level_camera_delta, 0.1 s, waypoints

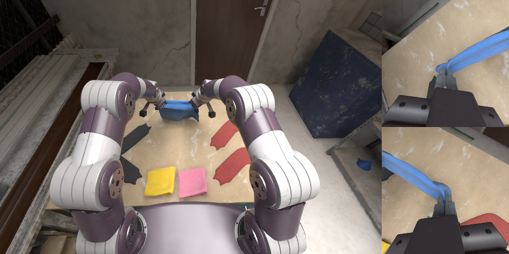R 23 590 602, -23 85 48, 76 -15 63, 5. L -160 585 604, -1 85 52, 75 35 -56, 4. Base. Head 0 52. Camera 1596, 0 79 61, 100 0 0

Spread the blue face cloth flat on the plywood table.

R500506483496500498495 L498505484495500500498 B500499500 E499501
